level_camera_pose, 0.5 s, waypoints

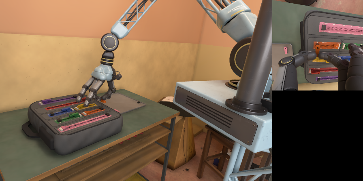R -142 331 837, -9 99 -9, -66 -13 -74, 4, tips 0 -16 159, 30 103 172, 0 11 161, -30 103 172. Base. Camera 1184, 3 30 95, 100 -9 0
R464583459491599491434487426004t500500500i500500500m500500500r500500500 B500500500

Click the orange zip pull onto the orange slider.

R458583448504599487529487405000t500520486i500497501m500470478r500496502
